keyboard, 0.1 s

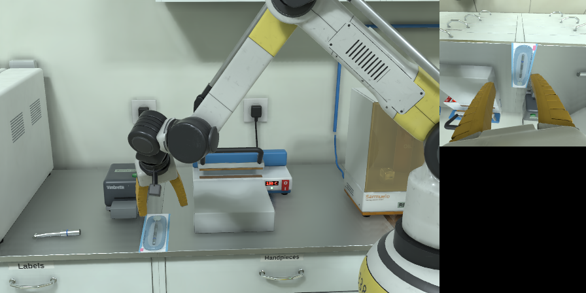R -140 529 1133, 2 87 49, -96 16 -23, 80. Camera 625, 0 31 95, 100 0 0

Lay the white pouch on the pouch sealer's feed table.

> a4 f6 w3 k1 e2 j2 x1
